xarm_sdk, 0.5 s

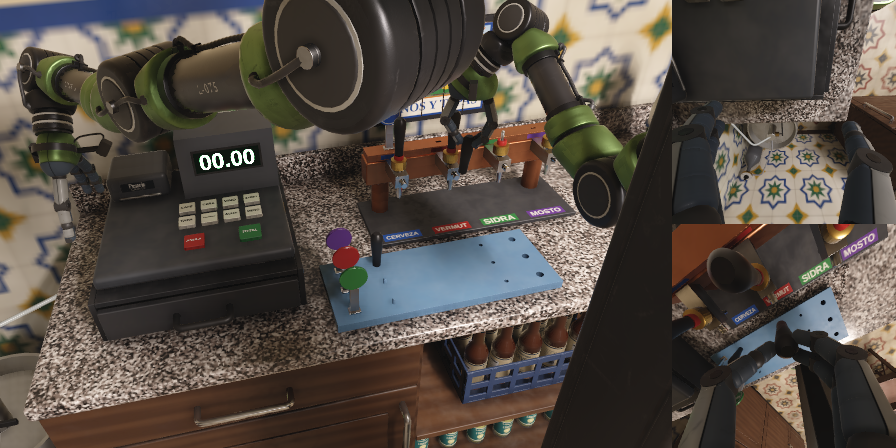R 602 -116 1166, -2 -1 -100, -41 -91 2, 15, tips 0 -16 144, 12 17 146, -12 16 146. L 580 628 1149, 0 0 -100, -99 12 0, 126, tips 0 75 145, 12 -74 147, -12 -74 147. Base. Camera -289 327 1687, 79 -15 -60, -21 -98 -4
right.set_servo_cartesian([602.0, -116.4, 1165.6, 179.0, 0.8, -24.4])
right.set_gripper_position(103)
right.move_thumb(0.0, -15.8, 144.2)
right.move_index(11.5, 17.2, 146.4)
right.move_middle(-11.5, 15.9, 145.9)
left.set_servo_cartesian([580.1, 627.6, 1149.3, 179.9, -0.1, -96.9])
left.set_gripper_position(850)
left.move_thumb(0.0, 75.2, 145.4)
left.move_index(11.5, -74.1, 146.5)
left.move_middle(-11.5, -74.1, 146.5)
base.move(0.0, 0.0, 0.0)

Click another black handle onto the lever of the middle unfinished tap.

right.set_servo_cartesian([678.8, -232.6, 1213.6, 177.3, -0.1, -25.0])
right.set_gripper_position(3)
right.move_thumb(0.0, 3.2, 135.1)
right.move_index(11.5, 1.0, 140.1)
right.move_middle(-11.5, 0.0, 139.8)
left.set_servo_cartesian([580.1, 627.3, 1149.3, 179.9, 0.0, -96.9])
